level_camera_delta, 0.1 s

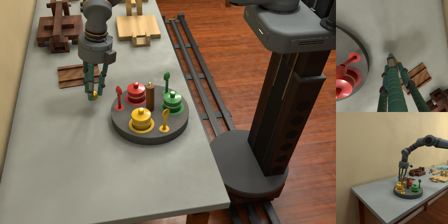R -225 718 862, -15 99 -8, -89 -17 -42, 33. Base. Camera 1647, 2 68 73, 100 -3 0

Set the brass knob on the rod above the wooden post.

R525454498500489499467 B500500500
